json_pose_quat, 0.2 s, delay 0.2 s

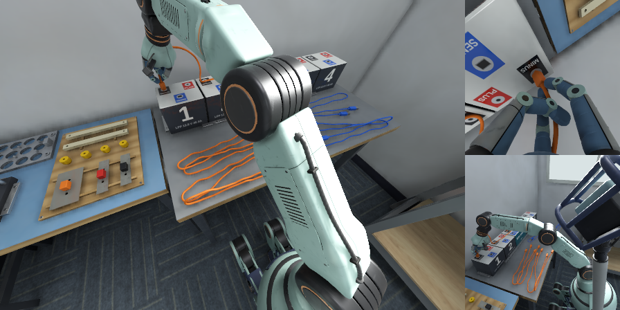R 680 191 165, 40 22 -89, 77 45 45, 18, tips 0 29 102, 9 6 148, -9 6 148. Base. Camera 85 180 448, 54 -24 -81, -41 -91 0
{"arm": {"position": [0.680, 0.191, 0.165], "rotation": [0.119, 0.488, 0.842, 0.199], "gripper": 0.018, "thumb": [0.000, 0.029, 0.102], "index": [0.009, 0.006, 0.148], "middle": [-0.009, 0.006, 0.148]}, "base": [0.000, 0.000, 0.000]}

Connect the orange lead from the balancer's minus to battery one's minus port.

{"arm": {"position": [0.681, 0.190, 0.170], "rotation": [0.110, 0.490, 0.844, 0.188], "gripper": 0.015, "index": [-0.003, -0.008, 0.139], "middle": [0.005, -0.008, 0.138]}}
